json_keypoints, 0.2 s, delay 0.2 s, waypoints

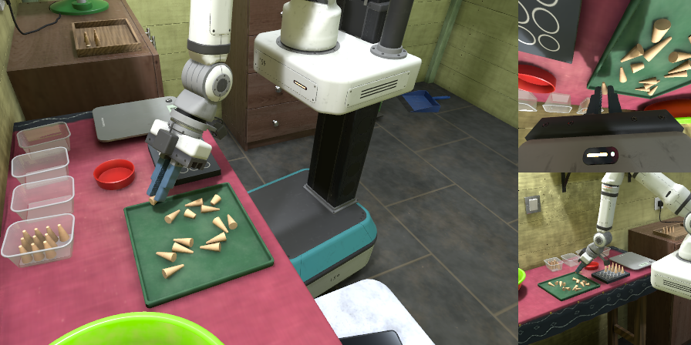R 568 205 48, 58 16 -80, -31 95 -3, 11. Base. Camera 715 721 506, -46 -64 -62, -83 56 4
{"arm": {"points": [498.5, 185.8, 143.8, 573.0, 190.3, 48.6, 563.7, 219.5, 47.6]}, "base": [0.0, 0.0, 0.000]}

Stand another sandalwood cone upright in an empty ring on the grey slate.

{"arm": {"points": [501.4, 164.5, 166.0, 550.4, 171.9, 55.8, 533.7, 194.6, 53.5]}, "base": [-0.1, 0.0, 0.000]}
